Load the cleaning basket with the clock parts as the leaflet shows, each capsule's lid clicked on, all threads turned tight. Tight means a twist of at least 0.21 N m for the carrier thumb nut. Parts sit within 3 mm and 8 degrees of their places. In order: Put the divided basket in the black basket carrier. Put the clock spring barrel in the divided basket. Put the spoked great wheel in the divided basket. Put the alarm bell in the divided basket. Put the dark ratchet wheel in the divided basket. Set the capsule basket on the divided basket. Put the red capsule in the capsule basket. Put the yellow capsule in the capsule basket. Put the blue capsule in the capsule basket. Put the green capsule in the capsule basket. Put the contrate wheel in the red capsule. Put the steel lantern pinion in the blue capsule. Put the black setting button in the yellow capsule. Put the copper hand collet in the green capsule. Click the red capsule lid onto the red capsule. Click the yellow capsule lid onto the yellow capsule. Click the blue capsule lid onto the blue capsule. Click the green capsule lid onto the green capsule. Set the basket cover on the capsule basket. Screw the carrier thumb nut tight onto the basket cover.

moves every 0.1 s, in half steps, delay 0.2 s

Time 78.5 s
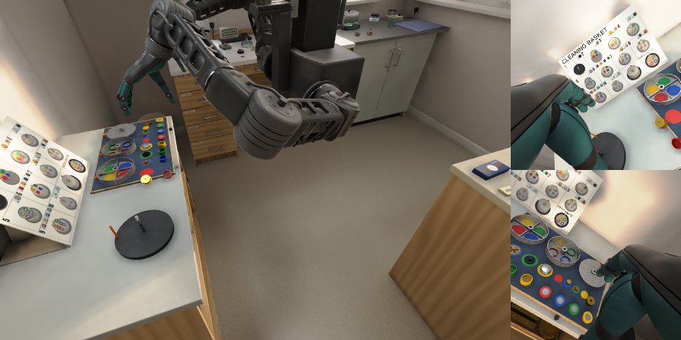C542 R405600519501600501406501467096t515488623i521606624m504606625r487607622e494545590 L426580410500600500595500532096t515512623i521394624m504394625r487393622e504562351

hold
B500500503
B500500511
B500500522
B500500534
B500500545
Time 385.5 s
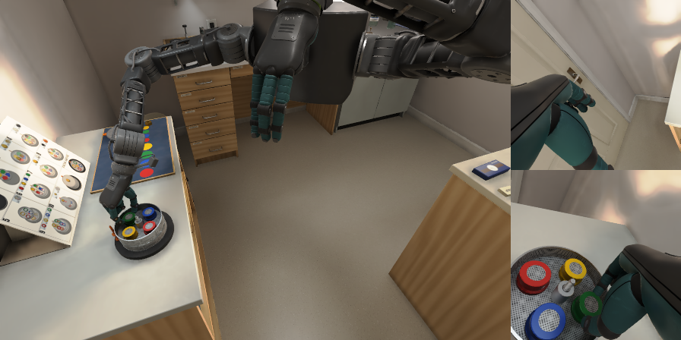C542 R399651370499600499455499411017t515525624i515569625m506544567r490542559e398578480 L506552343500600500540500592096t515512623i521394624m504394625r487393622e602535360

Rt504532489i505472490m500501498
Rt505534487i505469488m500501498
Rr500500499
hold
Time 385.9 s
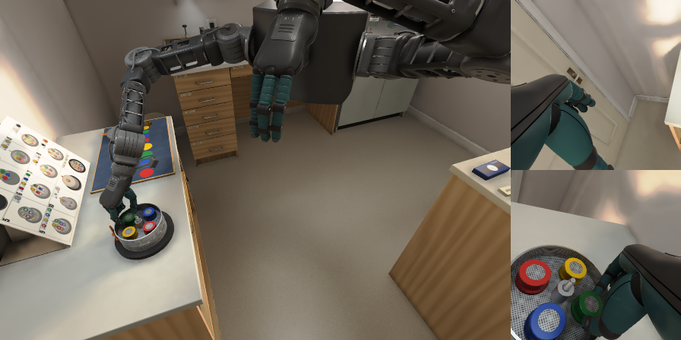C542 R399652370498600499455498411016t514526624i517569625m506544564r490543557e398579480 L506552343500600500540500592096t515512623i521394624m504394625r487393622e602535360

Rt504526492i502476492
R505508503t502509498i501491498
R503500503t500499500i501501500r500500501
Rt500497500i501503500
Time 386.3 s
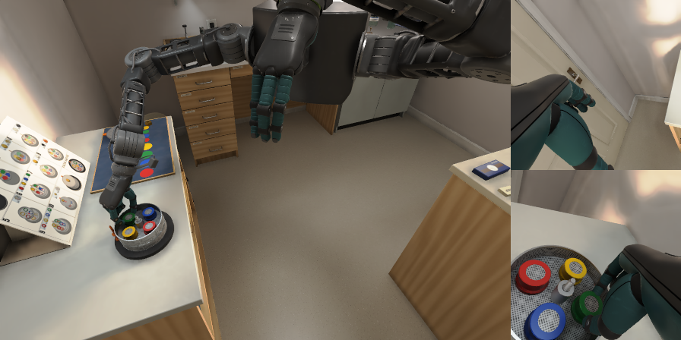C542 R399652370499600499455498411016t514526624i516569625m506545563r490543556e398579480 L506552343500600500540500592096t515512623i521394624m504394625r487393622e602535360

R502500501t500495500i501503500
R502486501
R499466502
R491452513
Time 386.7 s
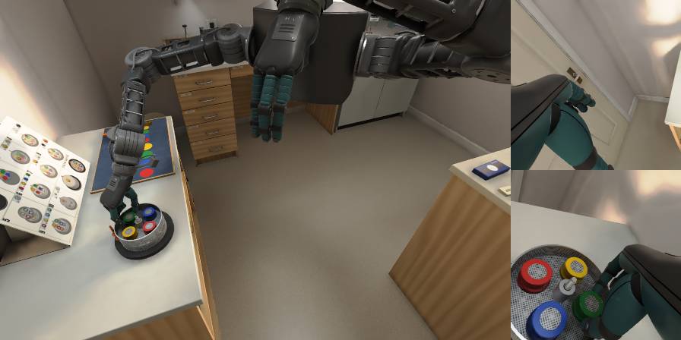C542 R399652370499600500455499411022t514522624i517573625m506545563r490543557e398579480 L506552343500600500540500592096t515512623i521394624m504394625r487393622e602535360

R485450524t501499500i499500500m500499505r500498504
R485462533t501499500m500498507r500498506
R485476533i498501500m500498507r500498506
R491490521m500500506r500499505
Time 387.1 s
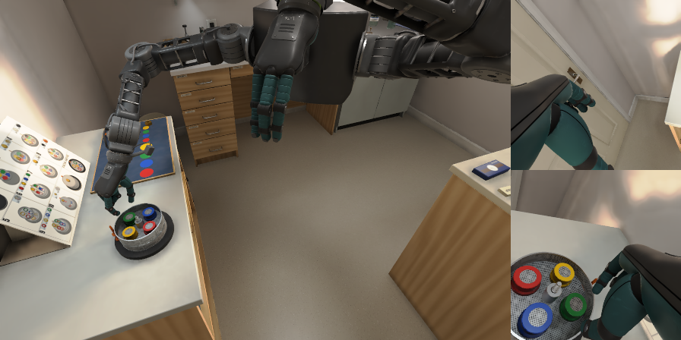C542 R397642374499600499455499411024t514520624i517574625m507544566r490542559e397575484 L506552343500600500540500592096t515512623i521394624m504394625r487393622e602535360

Rm500501504
Rm500501503r500500502
hold
hold
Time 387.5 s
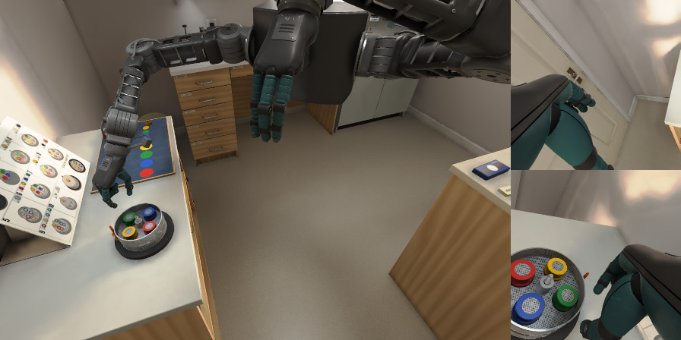C542 R396640377499600499455499411024t514520624i515574625m506543573r490540565e397573489 L506552343500600500540500592096t515512623i521394624m504394625r487393622e602535360

R500500500t501496501i500505501
Rt500487502i499515502
Rt500477501i500521501
Rt500475498i500523497
Rt501482497i501515496
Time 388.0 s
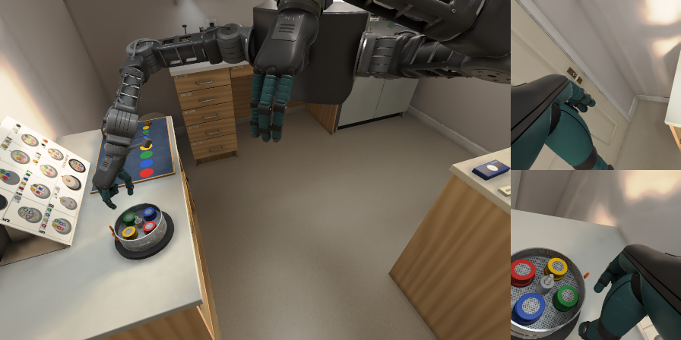C542 R396640377499600500455499411033t515514625i515581627m506544574r490540566e397573489 L506552343500600500540500592096t515512623i521394624m504394625r487393622e602535360

hold
Rt500496499
hold
hold
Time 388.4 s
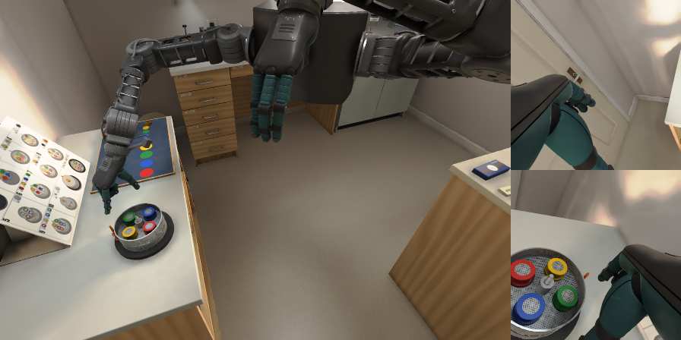C542 R396640377499600500455499411068t515489623i515601625m506544574r490540566e397573489 L506552343500600500540500592096t515512623i521394624m504394625r487393622e602535360

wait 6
R499500504t500503501i499500500
R489502523500502500500t500516501i500490500
R477506547500506500500i500490500
R464510571500510500500t500512498i500491496
R459512584500512498500t500508493i500490487
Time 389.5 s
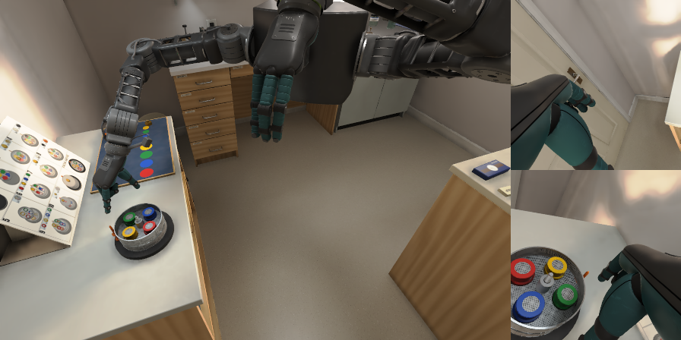C542 R395640379499600500454499411062t515493624i515597626m506544574r490540566e397573490 L506552343500600500540500592096t515512623i521394624m504394625r487393622e602535360

R455514594500514500500t501511486i501488483
R454514596500516500500t501510485i501490487
R454514598500516500500t501510489i501498494
R452512597500516500500t500504495i500498499
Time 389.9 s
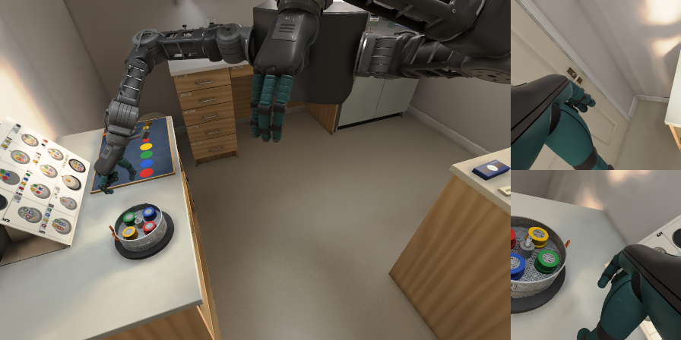C542 R387643396499600499447499415036t516511617i516580613m506544574r490540566e399569505 L506552343500600500540500592096t515512623i521394624m504394625r487393622e602535360

R452512597500516500500t500503499i500497500
R453514598500516500500t500502499i500497499e530478561
R454514598500518500500t500506499i501494498m500500498r500500498
R454512596500518500500t500501499i500498499m499500500r500499500
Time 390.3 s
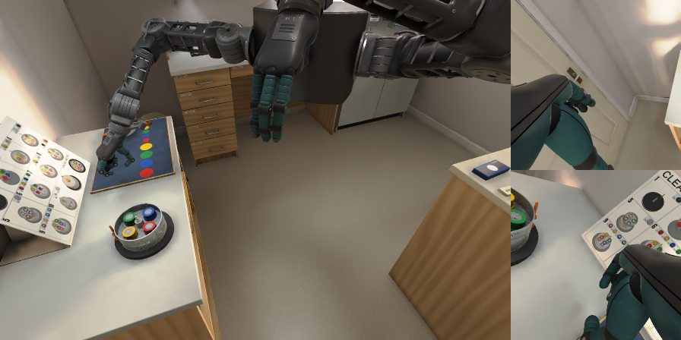C542 R376645416499600499437499422025t516519607i516575608m506544574r490540566e404562520 L506552343500600500540500592096t515512623i521394624m504394625r487393622e602535360

R454514596500518500500t500503499i500495499m500500498r500500498
R452514597500518500500t500498500i499503501m500500501r500500501
R453512598500518500500t500498501
R454512598500518500500r500500502
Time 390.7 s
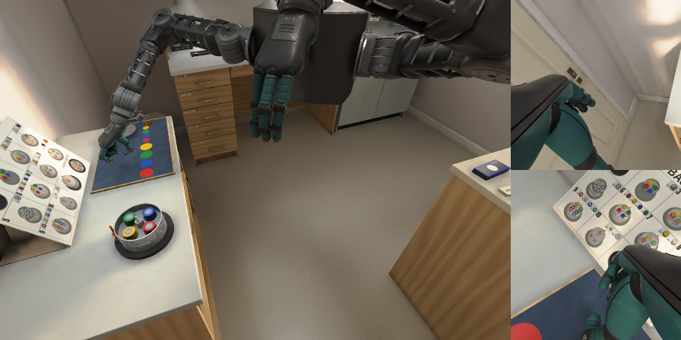C542 R366648437499600499428498431019t516522606i517570606m506544573r490540565e411557531 L506552343500600500540500592096t515512623i521394624m504394625r487393622e602535360

R453514598500518500500m500500501e526486529
R454514596500518500500e522490523
R452512597500518500500e519488518
R454512598500516500500
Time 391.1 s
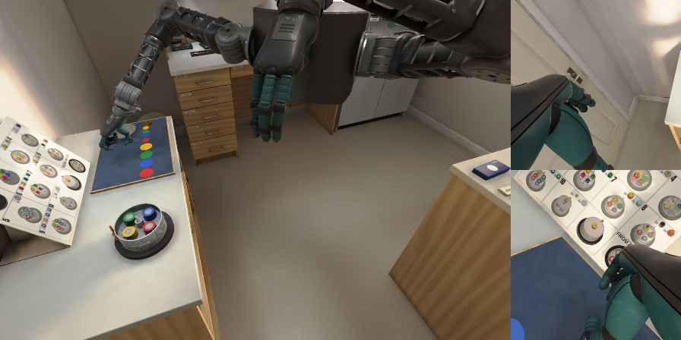C542 R356651458499600499419498441023t516521606i516574607m506544574r490540566e417553537 L506552343500600500540500592096t515512623i521394624m504394625r487393622e602535360

R453512598500516500500
R452512597500516500500
R452512597500516500500
R455512594500516502500
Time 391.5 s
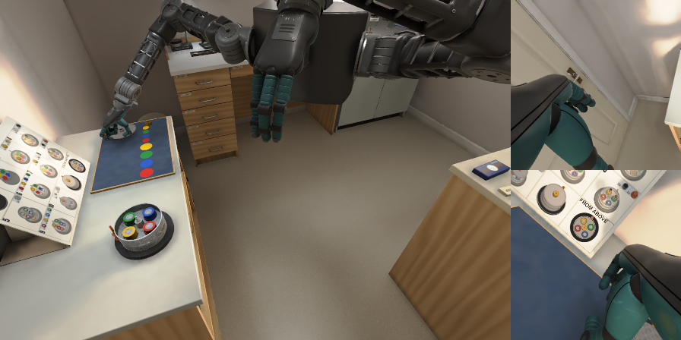C542 R346654478499600499412499452023t516521606i516574607m506544574r490540566e420550540 L506552343500600500540500592096t515512623i521394624m504394625r487393622e602535360

R463510575500512502500e487488483
R471508557500508500500e487488481
R475504548500506500500e492502492
R475504548500508500500
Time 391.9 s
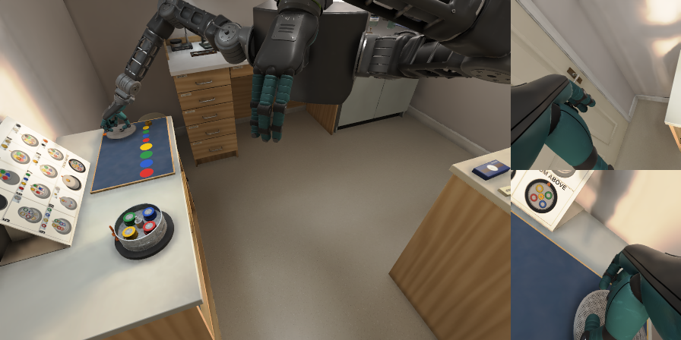C542 R337656497498600499408498461023t516521606i516574607m506544574r490540566e418546537 L506552343500600500540500592096t515512623i521394624m504394625r487393622e602535360

R477506549500508500500
R483506537
R492504518
hold
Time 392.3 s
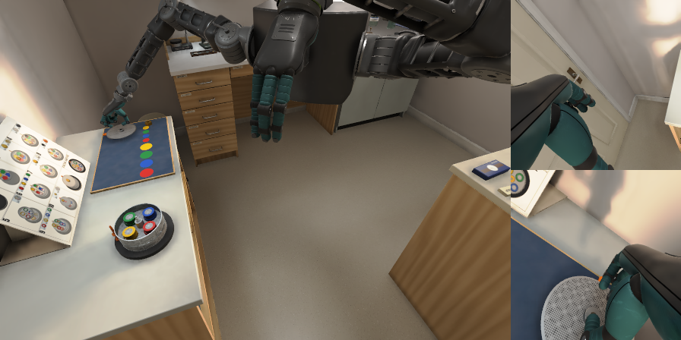C542 R332657507499600499406498466023t516521606i516574607m506544574r490540566e419550539 L506552343500600500540500592096t515512623i521394624m504394625r487393622e602535360

R500500500
hold
hold
R502518501502500500500t500501500
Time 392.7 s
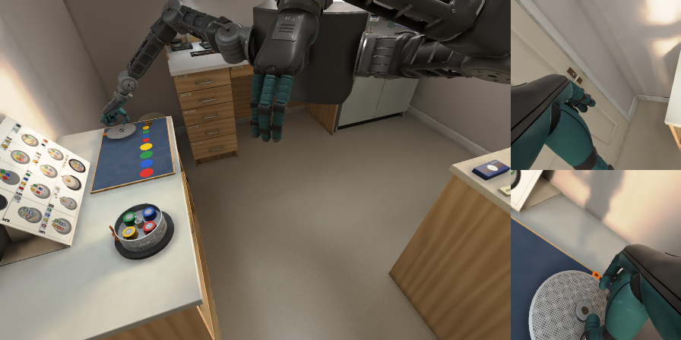C542 R331658510498600499406498467023t516521606i516574607m506544574r490540566e420553541 L506552343500600500540500592096t515512623i521394624m504394625r487393622e602535360

R505536505502502500500t500503499i500497499m500500499r500500499
R505540503502502500500t500501500i500500501m500500499r500500499
R502532501t500502500i500498500
R500518500t500499500i500500501m500500501r500500501
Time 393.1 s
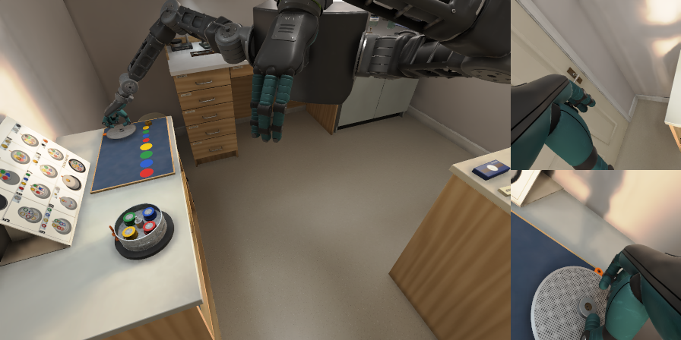C542 R331661510499600500406499467022t516522606i517573607m506544574r490540566e418553539 L506552343500600500540500592096t515512623i521394624m504394625r487393622e602535360

Rt500499500m500500501r500500501
hold
Ri500501500
Rt501504500i501495500
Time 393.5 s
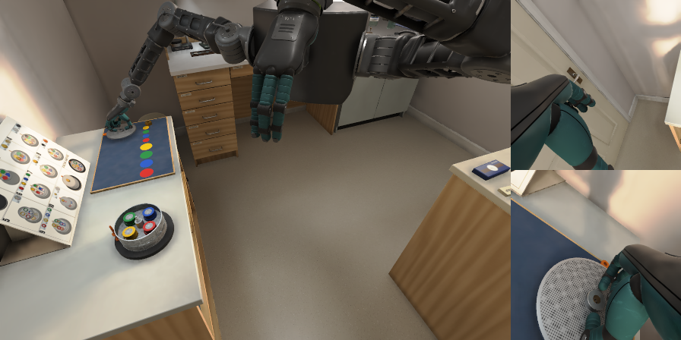C542 R332665510499600501405499467021t516522606i517572607m506544574r490540566e416554537 L506552343500600500540500592096t515512623i521394624m504394625r487393622e602535360

R500504500
R500506500
Rt500503501i500496501
Ri500496501
R502506500i500496501
